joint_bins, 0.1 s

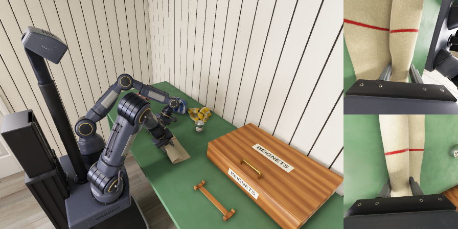R joints -23 28 4 120 -63 33 -14, 441 -80 31, 40 0 -92, 92 0 40, 46. L joints -8 55 11 71 -14 95 -62, 446 89 35, -59 0 -81, -81 -1 59, 46. Torso joints 408. Base. Camera 31 -784 794, 44 71 -55, 85 -53 -1

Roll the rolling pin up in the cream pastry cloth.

128 128 128 128 128 128 128 97 128 124 128 131 127 123 128 185 128 128 128 128
